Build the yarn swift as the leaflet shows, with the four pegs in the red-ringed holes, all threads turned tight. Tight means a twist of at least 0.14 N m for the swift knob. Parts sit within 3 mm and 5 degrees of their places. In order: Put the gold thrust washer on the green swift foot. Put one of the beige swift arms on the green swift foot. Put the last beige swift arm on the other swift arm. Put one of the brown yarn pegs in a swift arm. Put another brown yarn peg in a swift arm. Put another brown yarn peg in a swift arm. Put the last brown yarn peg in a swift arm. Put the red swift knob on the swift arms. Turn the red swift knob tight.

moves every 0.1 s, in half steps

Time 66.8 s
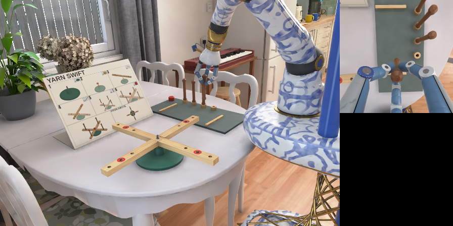C522 R529577536478594524594514532008t500489645i511507645m488506645e551488447

R438484416497476497500e526510435
R438486413497474497500e527510439
R438486413497474497500
R438488416497474497500
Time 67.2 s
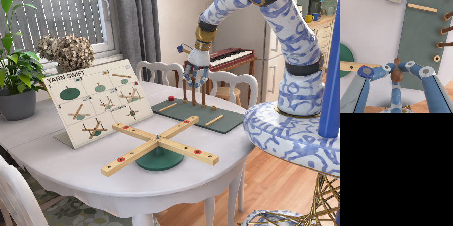C522 R516574516476595518586512549008t500489645i511507645m488506645e558491433

R437488415497474497500
R437490415497476497500
R437490415497476500500e516512469
R437492415497474500500
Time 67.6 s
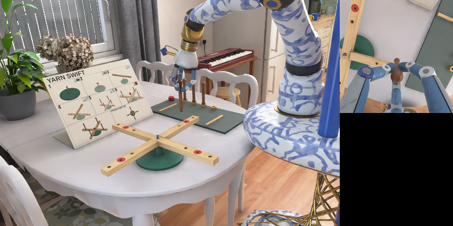C522 R502572497475596513576511564008t500489645i511507645m488506645e563493425

R437492415497474500500
R437492415497476500500
R437494415497476500500
R437496415497474503500
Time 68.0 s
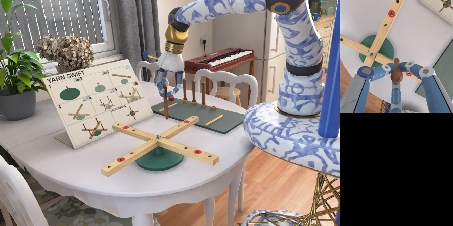C522 R488570477474596507563511577008t500489645i511507645m488506645e564496420

R437496415497474503500
R437496415497476503500e491518489
R435498413497476503500
R437500415497474503500
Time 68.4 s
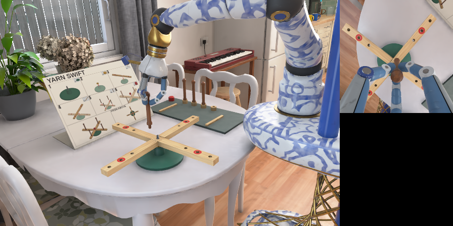C522 R474570458472596501547512587008t500489645i511507645m488506645e563500418

R438502416497474503500m522490486
R435504416499476504500
R435506416498476506500
R441510424498476506500
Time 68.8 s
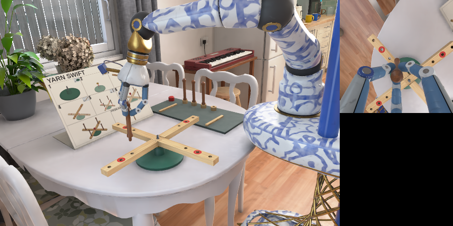C522 R462571441471596496532513594008t500489645i511506645m489507645e557505418

R455512442499482504500
R468512458497488503500
R482506481497494503500
R493500496
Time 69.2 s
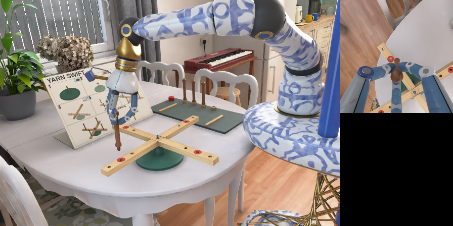C522 R455573431471595493522514597008t500489645i511506645m489507645e553509419

hold
hold
R502508489500500497500
R504514477500500494500
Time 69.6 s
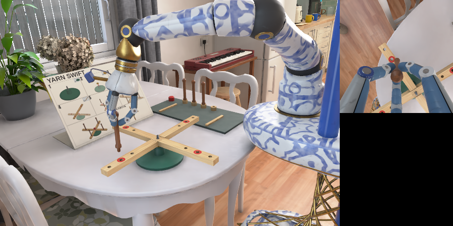C522 R455575429472596492522514596008t500489645i511506645m489507645e553510418

R503518476500500494500
R503518479500500494500
R501516487
R500512494
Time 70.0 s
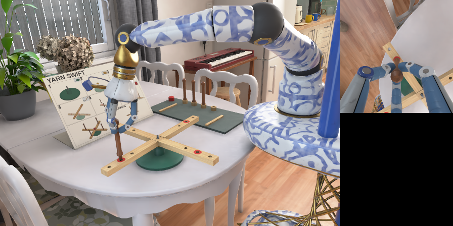C522 R455578425475596492523513596008t500489645i511506645m489507645e552513417

R500514500
R502516501
R500518500
R500518500
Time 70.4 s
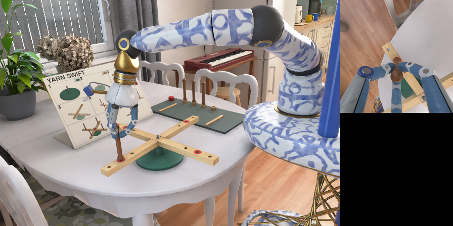C522 R456582425475596492523514596008t500489645i511506645m489507645e552514417

R500512500
hold
R502500501
hold
